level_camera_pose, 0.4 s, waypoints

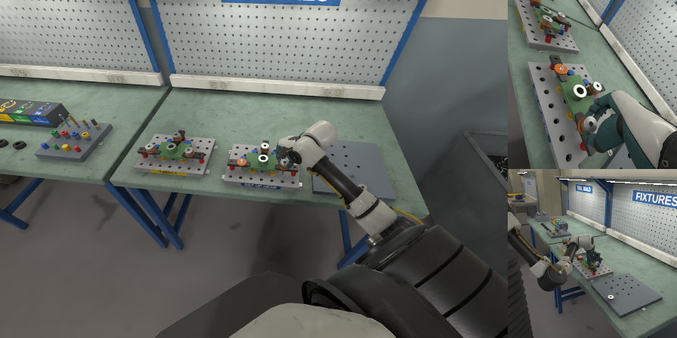R 112 585 520, -1 100 -1, -49 0 87, 24, tips 15 26 124, 24 65 126, 5 66 125, -9 40 59, -21 40 53. Base. Head -30 50. Camera 1535, 0 77 64, 100 0 0
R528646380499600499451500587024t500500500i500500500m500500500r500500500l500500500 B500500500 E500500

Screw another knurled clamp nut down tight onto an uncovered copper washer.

R528646380500600500537500593009t503516495i498490497m500492497r499501498l500501499
